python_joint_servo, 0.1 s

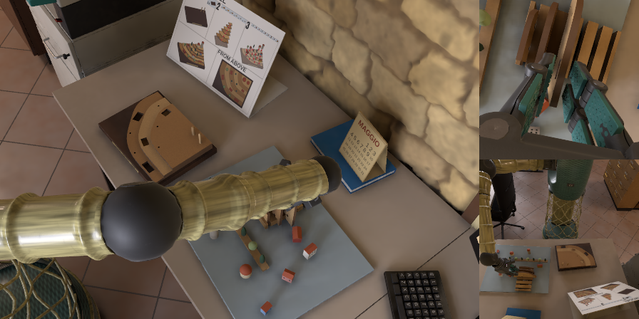R joints 112 36 28 71 -23 -53 -95, 885 -376 121, 0 37 -93, 100 0 0, 22. Torso joints 649. Base. Camera 427 -887 1217, 30 51 -81, 86 -51 0
arm.servo_j([1.948, 0.632, 0.492, 1.231, -0.410, -0.930, -1.650])
arm.gripper.move(0.022)
torso.move(0.649)
base.move(0.000, 0.000, 0.000)

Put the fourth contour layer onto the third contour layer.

arm.servo_j([1.933, 0.631, 0.493, 1.229, -0.410, -0.919, -1.656])
